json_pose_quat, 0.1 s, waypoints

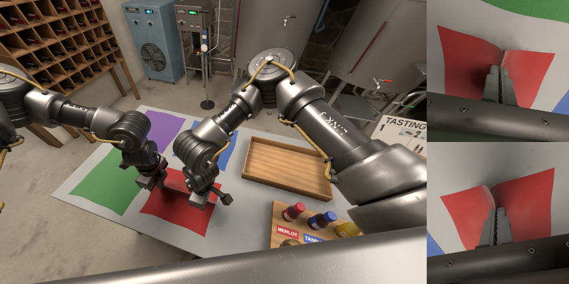R 327 1 51, 0 1 -100, -90 44 0, 2. L 405 163 50, 0 0 -100, 90 -44 0, 2. Base. Camera 126 -9 620, 63 -7 -77, -12 -99 0
{"right": {"position": [0.327, 0.001, 0.051], "rotation": [0.002, -0.528, 0.849, 0.002], "gripper": 0.002}, "left": {"position": [0.405, 0.163, 0.050], "rotation": [0.000, -0.848, -0.530, 0.002], "gripper": 0.002}, "base": [0.000, 0.000, 0.000]}

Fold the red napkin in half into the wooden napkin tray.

{"right": {"position": [0.331, -0.001, 0.115], "rotation": [0.000, -0.530, 0.848, -0.001], "gripper": 0.001}, "left": {"position": [0.409, 0.162, 0.115], "gripper": 0.000}, "base": [0.000, 0.000, -0.001]}
